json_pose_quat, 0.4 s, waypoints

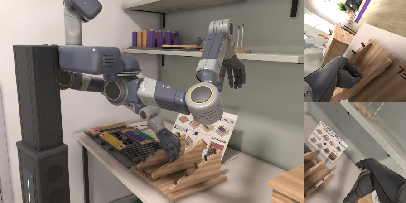R 426 -425 454, 0 0 -100, 100 0 0, 96, tips 15 -12 123, 21 106 124, 4 106 125, -13 107 122, -28 104 102. L 384 -207 100, 33 -11 -94, 26 97 -2, 0, tips 15 -39 125, 23 -51 125, 6 -49 125, -10 -40 66, -21 -39 59. Base. Camera -504 -848 604, 74 64 -21, 66 -75 2
{"right": {"position": [0.426, -0.425, 0.454], "rotation": [0.000, -0.707, -0.707, -0.001], "gripper": 0.096, "thumb": [0.015, -0.012, 0.123], "index": [0.021, 0.106, 0.124], "middle": [0.004, 0.106, 0.125], "ring": [-0.013, 0.107, 0.122], "little": [-0.028, 0.104, 0.102]}, "left": {"position": [0.384, -0.207, 0.100], "rotation": [0.173, 0.127, 0.976, -0.033], "gripper": 0.000, "thumb": [0.015, -0.039, 0.125], "index": [0.023, -0.051, 0.125], "middle": [0.006, -0.049, 0.125], "ring": [-0.010, -0.040, 0.066], "little": [-0.021, -0.039, 0.059]}, "base": [0.000, 0.000, 0.000]}

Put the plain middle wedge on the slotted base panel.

{"right": {"position": [0.428, -0.426, 0.454], "rotation": [0.002, -0.707, -0.707, 0.000]}, "left": {"position": [0.393, -0.201, 0.076], "rotation": [0.173, 0.127, 0.976, -0.023], "thumb": [0.016, -0.051, 0.120], "index": [0.022, -0.048, 0.124], "middle": [0.006, -0.045, 0.123], "ring": [-0.010, -0.041, 0.061], "little": [-0.021, -0.040, 0.056]}}
